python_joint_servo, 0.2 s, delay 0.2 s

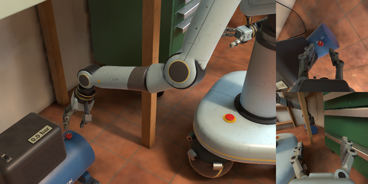R joints -12 27 71 139 -74 42, 278 -270 347, 55 83 -7, 83 -56 -3, 104. L joints 25 23 69 14 -57 -46, 529 473 261, 30 19 -94, -62 -71 -34, 46. Torso joints 96. Camera -118 1021 1044, 44 -66 -61, -83 -56 0
right.servo_j([-0.214, 0.476, 1.233, 2.427, -1.287, 0.724])
right.gripper.move(0.104)
left.servo_j([0.432, 0.402, 1.213, 0.243, -0.996, -0.809])
left.gripper.move(0.046)
torso.move(0.096)

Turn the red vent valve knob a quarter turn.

right.servo_j([-0.214, 0.476, 1.234, 2.426, -1.286, 0.725])
left.servo_j([0.296, 0.441, 1.535, 0.255, -1.196, -0.707])
